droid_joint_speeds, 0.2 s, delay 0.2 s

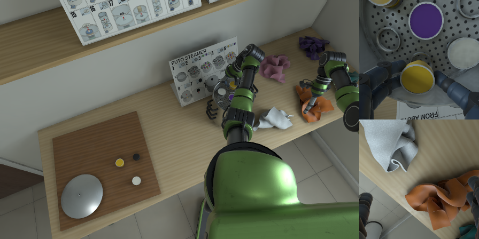R joints -4 58 22 3 -115 4, 696 -173 180, 7 1 -100, 100 0 7, 126, tips 0 -75 146, 12 74 147, -12 74 147. L joints -6 43 53 -33 -102 -82, 704 205 192, 2 -11 -99, -13 98 -11, 34, tips 0 25 145, 12 -25 146, -12 -25 146. Torso joints 733. Base. Camera 13 306 1131, 41 13 -90, 21 -98 -5

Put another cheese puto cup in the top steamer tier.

[0.00, 0.00, 0.00, 0.00, 0.00, 0.00, 0.00, 0.000, 0.000, 0.000, 0.000, 0.000, 0.000, 0.000, 0.000, 0.000, 0.00, 0.01, -0.02, 0.00, 0.01, 0.01, 0.85, 0.000, 0.000, 0.000, 0.000, 0.000, 0.000, 0.000, 0.000, 0.000, 0.000, 0.000, 0.000, 0.00]
